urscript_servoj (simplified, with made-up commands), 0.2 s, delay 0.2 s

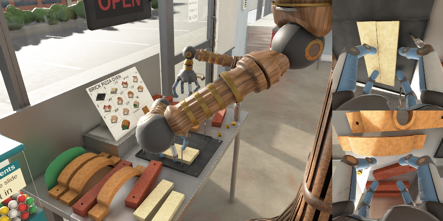R joints 54 51 -70 86 46 -96 -26, 751 -396 133, 10 0 -99, 70 71 7, 92, tips 0 -56 179, 56 0 179, 0 56 179, -56 0 179. L joints 48 64 -111 105 65 -65 18, 578 86 38, 0 -26 -97, -72 68 -18, 91, tips 0 55 179, 56 0 179, 0 -56 178, -55 -1 179. Torso joints 453. Base. Camera 20 1020 787, 48 -76 -43, -86 -51 -4
right: servoj([0.9431, 0.8857, -1.2281, 1.4930, 0.8063, -1.6802, -0.4555])
right: rq_move(135)
right: set_thumb([0.000, -0.056, 0.179])
right: set_index([0.056, 0.000, 0.179])
right: set_middle([0.000, 0.056, 0.179])
right: set_ring([-0.056, 0.000, 0.179])
left: servoj([0.8359, 1.1119, -1.9425, 1.8252, 1.1410, -1.1288, 0.3219])
left: rq_move(137)
left: set_thumb([0.000, 0.055, 0.179])
left: set_index([0.056, 0.000, 0.179])
left: set_middle([0.000, -0.056, 0.178])
left: set_ring([-0.055, -0.001, 0.179])
set_torso([0.453])
set_base([0.000, 0.000, 0.0000])

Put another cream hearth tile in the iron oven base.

right: servoj([0.9437, 0.8854, -1.2284, 1.4946, 0.8061, -1.6809, -0.4549])
right: set_thumb([0.000, -0.055, 0.179])
left: servoj([0.8968, 1.1749, -1.9041, 1.9475, 1.1794, -1.1952, 0.3513])
left: rq_move(151)
left: set_thumb([0.000, 0.048, 0.177])
left: set_index([0.047, 0.000, 0.177])
left: set_middle([0.000, -0.047, 0.176])
left: set_ring([-0.045, 0.000, 0.177])
set_base([0.000, 0.000, 0.0003])
